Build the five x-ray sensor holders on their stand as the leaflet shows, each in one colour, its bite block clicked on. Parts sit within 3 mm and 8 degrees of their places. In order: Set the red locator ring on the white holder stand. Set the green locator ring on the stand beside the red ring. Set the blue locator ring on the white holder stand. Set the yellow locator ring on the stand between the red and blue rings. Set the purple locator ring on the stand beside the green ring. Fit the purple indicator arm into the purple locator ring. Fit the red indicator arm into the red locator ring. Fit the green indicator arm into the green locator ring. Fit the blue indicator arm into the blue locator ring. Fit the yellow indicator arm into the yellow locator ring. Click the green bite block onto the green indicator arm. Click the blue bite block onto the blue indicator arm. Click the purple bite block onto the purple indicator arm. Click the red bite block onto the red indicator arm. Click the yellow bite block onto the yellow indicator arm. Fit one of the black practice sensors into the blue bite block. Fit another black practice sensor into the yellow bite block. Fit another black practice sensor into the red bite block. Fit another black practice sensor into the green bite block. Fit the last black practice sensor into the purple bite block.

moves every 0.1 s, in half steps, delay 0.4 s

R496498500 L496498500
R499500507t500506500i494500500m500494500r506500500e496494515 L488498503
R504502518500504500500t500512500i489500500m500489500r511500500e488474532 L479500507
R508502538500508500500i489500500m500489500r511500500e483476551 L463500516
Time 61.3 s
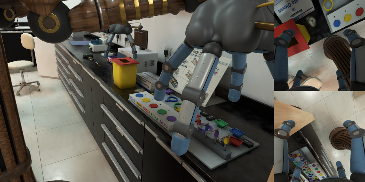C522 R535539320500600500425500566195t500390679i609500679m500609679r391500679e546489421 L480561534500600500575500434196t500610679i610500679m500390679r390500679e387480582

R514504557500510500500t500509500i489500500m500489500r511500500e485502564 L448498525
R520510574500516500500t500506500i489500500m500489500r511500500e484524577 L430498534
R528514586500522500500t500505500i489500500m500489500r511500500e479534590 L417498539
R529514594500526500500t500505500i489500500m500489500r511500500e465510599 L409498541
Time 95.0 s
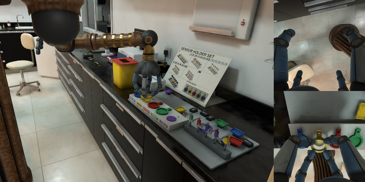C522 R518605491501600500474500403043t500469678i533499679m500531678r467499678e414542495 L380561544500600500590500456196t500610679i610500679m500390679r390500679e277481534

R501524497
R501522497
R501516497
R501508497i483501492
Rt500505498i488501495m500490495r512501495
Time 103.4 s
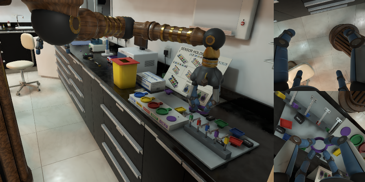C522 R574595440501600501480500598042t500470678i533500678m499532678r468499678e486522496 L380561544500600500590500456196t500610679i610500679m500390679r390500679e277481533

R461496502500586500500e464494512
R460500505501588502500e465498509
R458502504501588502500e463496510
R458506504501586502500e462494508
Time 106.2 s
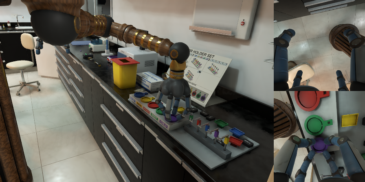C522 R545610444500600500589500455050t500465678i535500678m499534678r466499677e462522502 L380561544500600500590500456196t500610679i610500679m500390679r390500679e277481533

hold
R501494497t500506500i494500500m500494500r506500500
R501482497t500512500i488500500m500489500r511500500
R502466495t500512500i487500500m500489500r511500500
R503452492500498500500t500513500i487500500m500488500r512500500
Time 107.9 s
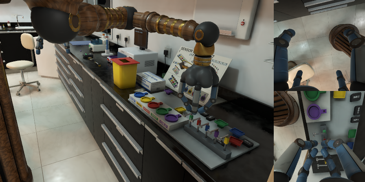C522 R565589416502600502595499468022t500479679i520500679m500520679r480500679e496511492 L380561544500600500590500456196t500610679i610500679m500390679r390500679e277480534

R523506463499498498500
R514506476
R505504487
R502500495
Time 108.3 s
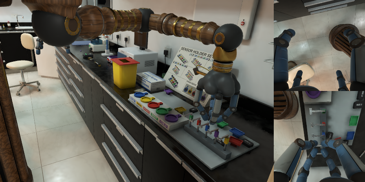C522 R576590400503600502596498473022t500479679i520500679m500520679r480500679e512513483 L380560544500600500590500456196t500610679i610500679m500390679r390500679e276480533

hold
hold
R495510504
R491522510
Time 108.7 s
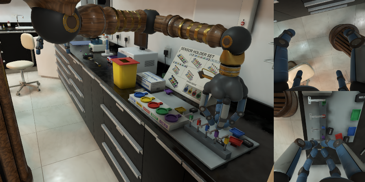C522 R577591398503600502596498473022t500479679i520500679m500520679r480500679e515514480 L380561544500600500590500456196t500610679i610500679m500390679r390500679e277480534

R491530510500498500500
R496532506t500504500i498500500m500497500r503500500
R498526501t500506500i496500500m500495500r505500500
R497514499m500495500r506500500
R499506498t500506500i495500500m500495500r506500500
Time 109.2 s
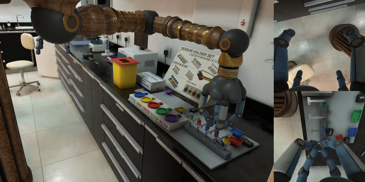C522 R576594400503600502596498473021t500479679i520500679m500520679r480500679e513516481 L380561543500600500590500456196t500610679i610500679m500390679r390500679e277480534

R499504498t500501499i495500500m500494499r501500499
Ri495500500m500499499
Rt500505497i496500497m501495497r507499496
Rt500510495i490501493m501489493r514499493
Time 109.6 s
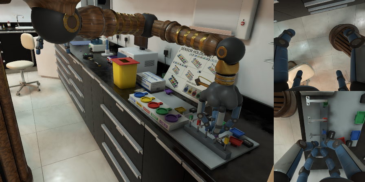C522 R576599400503600502596498474012t500485680i517500679m500516679r484500680e513518481 L380561543500600500590500456196t500610679i610500679m500390679r390500679e277480534

Rt500514493i485501489m502482489r520499489
Ri484502490m502481489r519498490
R499486498i486502492m501483490r518496490
R499472498i487503492r517495490
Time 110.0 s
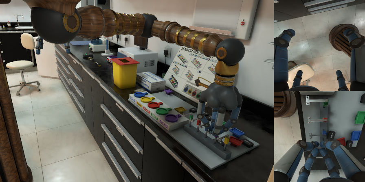C522 R576600400503600502596498474010t500486679i515499679m499515679r485501679e513518481 L380561544500600500590500456196t500610679i610500679m500390679r390500679e277480534

R499454498
R498444501
R499450513
R503462531
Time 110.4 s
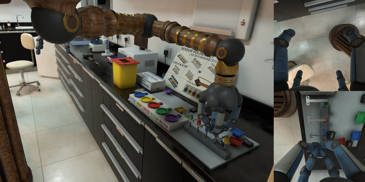C522 R576598400503600502596498474005t500488678i513499677m499513678r488503678e513517482 L380561543500600500590500456196t500610679i610500679m500390679r390500679e277480534

R500474559i487504492r517494490e457492530
R495484581e438500538
R482492593498500501500
R471496596i487505492m502483490r517493490
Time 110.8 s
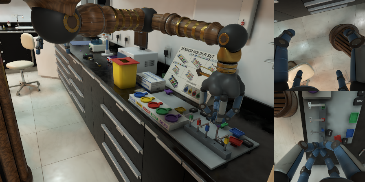C522 R576586404503600502596497474005t500488678i512499677m499513678r488502678e511510484 L380561543500600500590500456196t500610679i610500679m500390679r390500679e277480534

R461498594499500503500
R452500589
R444502580
R436504568501498502500i487506493r517493490
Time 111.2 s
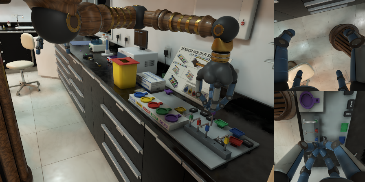C522 R574584421503600501596497473005t500488678i512499677m499513678r488502678e495510493 L380561544500600500590500456196t500610679i610500679m500390679r390500679e277480534

R440502547e420508522
R448500525
R463500510t499511494i487507492r517492489
R479500503
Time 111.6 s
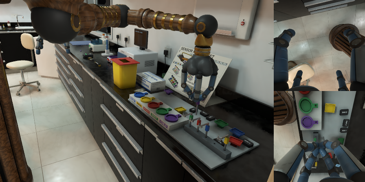C522 R563585441502600500596498474005t500488678i512499677m499513678r487502678e474510500 L380561544500600500590500456196t500610679i610500679m500390679r390500679e277480534

R492502497499500503500
hold
R501500497
Rt499511493i488507492r517491489
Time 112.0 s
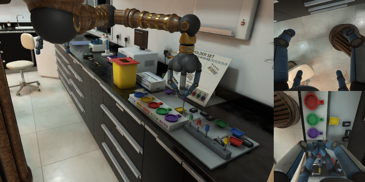C522 R552585446502600500597498474005t500488678i512499677m499513678r487502678e464510502 L380561544500600500590500456196t500610679i610500679m500390679r390500679e277480534

R499500498
R498506501
R496514502501500502500
R496520502499502503500
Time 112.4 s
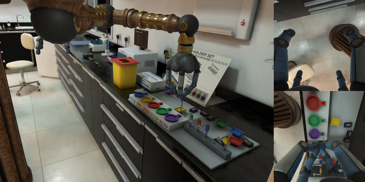C522 R552585446501600500597499474005t500488678i512499677m499513678r487502678e464510502 L380561544500600500590500456196t500610679i610500679m500390679r390500679e277480534

R498522501499502503500
R500520500t499511494i488508493m503483490r518490490
R501516497501500502500
R500518496
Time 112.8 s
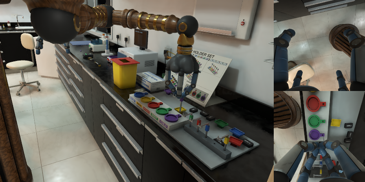C522 R551588447500600499596500474005t500488678i512499677m499513678r487502678e463512502 L380561544500600500590500456196t500610679i610500679m500390679r390500679e277480534

R500522496
R501524497
R501524497
R501520497t499512493i488509492m504484490r518490488
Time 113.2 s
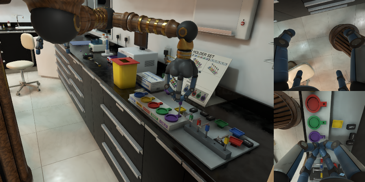C522 R551592448499600499596501473005t500488678i513499677m499513678r487501679e464514502 L380561544500600500590500456196t500610679i610500679m500390679r390500679e277480534

R501514497t499509495i491504495m503488493r514492492
R501508497t500503499i497502499m501496498r505497498
R501506497t500499500i501500500m500501500r499500500
R499502498t500499500m500501500r499500500
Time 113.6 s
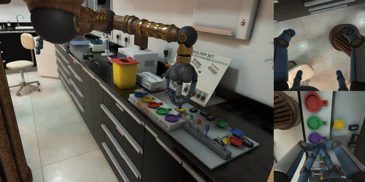C522 R551597448498600499596501473005t500488678i513500677m499513678r487501679e464517502 L380561544500600500590500456196t500610679i610500679m500390679r390500679e277480534

R499498498t500498499i502501499m500502499r498500499
R501498497t500498499i502501499m500502499r498499499
Rt500494499i506501500m501505499r494499499
Rt500494500i508501501m501507501r493498500
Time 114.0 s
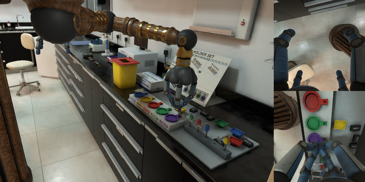C522 R551599448499600499596501473009t500486679i514499678m498515678r485502680e464517502 L380561544500600500590500456196t500610679i610500679m500390679r390500679e277480534

Ri506501502m501505501r495499500
R501496497t500499501i502500502m501502502r499499501
R501488497i499500501
R501476497500496500500m501499500
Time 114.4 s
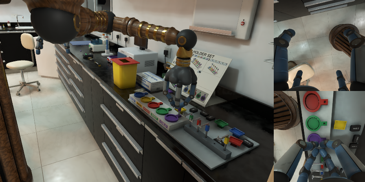C522 R551599448499600499596501473016t500482678i517499677m499517677r482501678e464517502 L380561544500600500590500456196t500610679i610500679m500390679r390500679e277480534

R503466492500474500500
R506462484500450500500
R510468478500434500500e513498499
R515478474500424500500e518506496
